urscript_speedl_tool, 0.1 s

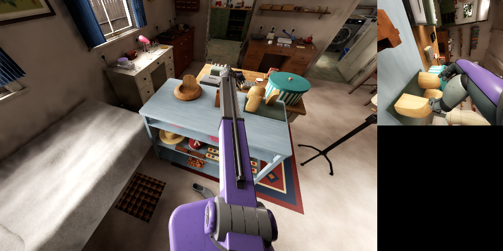R 393 561 893, 67 73 -12, 27 -9 96, 57, tips 15 12 122, 21 84 123, 4 83 123, -13 83 120, -28 85 106. Base. Head -12 49. Camera 754, 0 75 66, 100 0 0

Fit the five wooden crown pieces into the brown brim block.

speedl(in_tool([-0.004, 0.001, 0.005, 0.00, 0.00, 0.00]), a=5)
rq_move(99)
set_thumb([0.000, 0.000, 0.000])
set_index([0.000, 0.000, 0.000])
set_middle([0.000, 0.000, 0.000])
set_ring([0.000, 0.000, 0.000])
set_little([0.000, 0.000, 0.000])
set_base([-0.075, -0.256, 0.00])
set_head([0.00, 0.00])
